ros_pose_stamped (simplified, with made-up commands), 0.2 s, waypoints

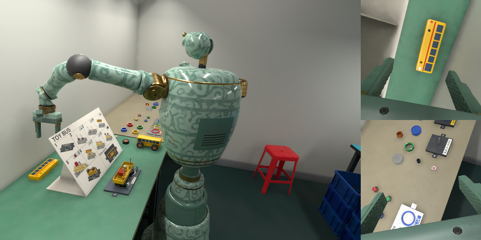R 750 -169 327, 64 3 -77, 4 -100 0, 110. L 184 699 190, -13 6 -99, 45 90 -1, 80. Base. Camera -898 536 720, 84 -40 -37, -39 -91 12
right_pose: {position: {x: 0.7496, y: -0.1691, z: 0.3270}, orientation: {x: -0.939, y: -0.020, z: -0.342, w: 0.009}}
right_gripper: {position: 0.1100}
left_pose: {position: {x: 0.1838, y: 0.6988, z: 0.1901}, orientation: {x: -0.229, y: -0.971, z: -0.012, w: 0.069}}
left_gripper: {position: 0.0801}
base: {forward: 0.0000, left: 0.0000, turn_left: 0.000}

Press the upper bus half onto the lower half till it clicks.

right_pose: {position: {x: 0.7495, y: -0.1692, z: 0.3271}, orientation: {x: -0.939, y: -0.020, z: -0.342, w: 0.009}}
left_pose: {position: {x: 0.1898, y: 0.7111, z: 0.1447}, orientation: {x: -0.229, y: -0.971, z: -0.016, w: 0.068}}
